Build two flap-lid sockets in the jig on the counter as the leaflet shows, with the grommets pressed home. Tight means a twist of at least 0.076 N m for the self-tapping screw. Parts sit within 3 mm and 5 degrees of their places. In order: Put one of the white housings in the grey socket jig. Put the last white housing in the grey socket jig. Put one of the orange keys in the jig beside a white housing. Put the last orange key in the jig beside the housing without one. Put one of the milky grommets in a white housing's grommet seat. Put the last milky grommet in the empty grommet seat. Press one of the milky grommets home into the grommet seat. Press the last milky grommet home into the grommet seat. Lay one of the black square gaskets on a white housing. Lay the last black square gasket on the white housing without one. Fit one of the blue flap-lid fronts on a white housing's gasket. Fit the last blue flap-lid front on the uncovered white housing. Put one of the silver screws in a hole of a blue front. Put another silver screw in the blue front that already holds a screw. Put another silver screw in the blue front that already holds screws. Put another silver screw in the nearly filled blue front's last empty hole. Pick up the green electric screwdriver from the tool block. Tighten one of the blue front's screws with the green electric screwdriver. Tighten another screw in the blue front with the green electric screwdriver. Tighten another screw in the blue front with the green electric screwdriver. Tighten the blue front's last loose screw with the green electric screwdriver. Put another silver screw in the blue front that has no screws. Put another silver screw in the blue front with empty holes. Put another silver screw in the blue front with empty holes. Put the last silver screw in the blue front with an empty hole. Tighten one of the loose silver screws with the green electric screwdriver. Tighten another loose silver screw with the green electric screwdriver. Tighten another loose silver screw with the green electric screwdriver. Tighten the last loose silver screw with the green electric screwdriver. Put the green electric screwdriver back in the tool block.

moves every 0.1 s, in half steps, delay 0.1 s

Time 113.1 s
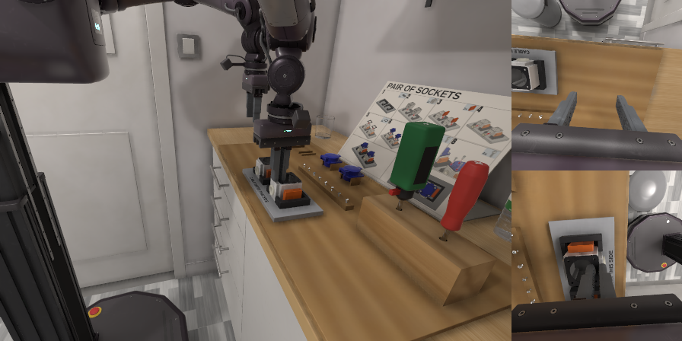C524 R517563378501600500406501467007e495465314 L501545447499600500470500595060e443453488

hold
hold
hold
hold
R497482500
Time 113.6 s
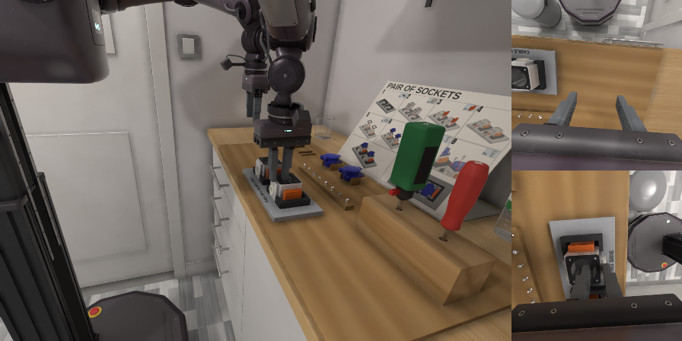C524 R517563379501600500405501467019e495465314 L501545447499600500470500595060e443453487

R497464500
R497458500e499476504
R496464501e499472504
R496478501e500482508
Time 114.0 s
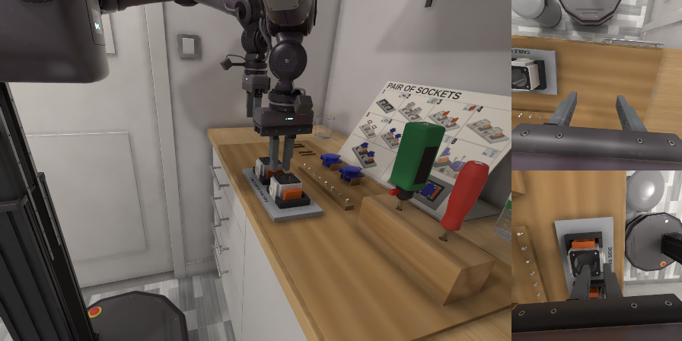C524 R517556379501600500405501467019e494462313 L501545447499600500470500595060e443453487

R497492500
hold
hold
hold
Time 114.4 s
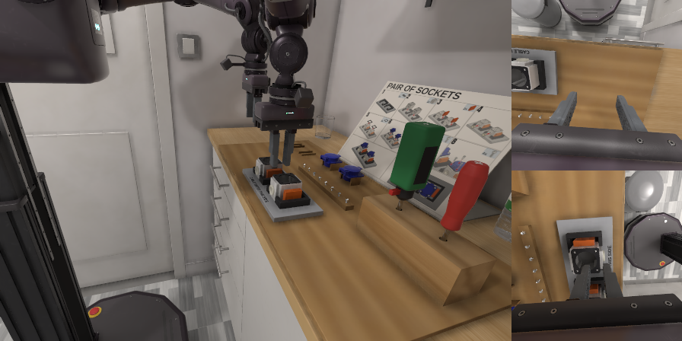C524 R517554379501600500405501467019e494459313 L501545447499600500470500595060e443453487

hold
B500500497
B502501487
B504502474
B507503461
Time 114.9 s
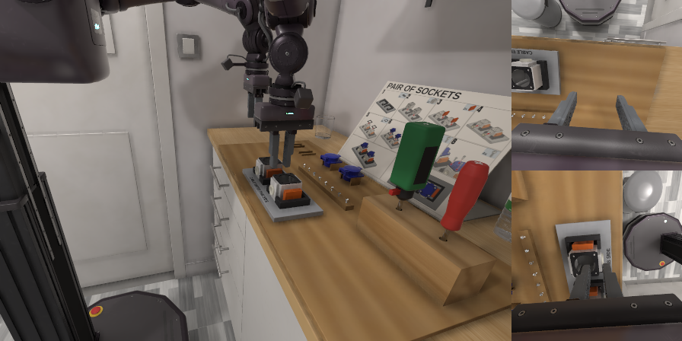C524 R517554376501600500405501470019e493459311 L502545444500600500473500596060e444453487

B509503450
B510504441
B511504434
B512504430
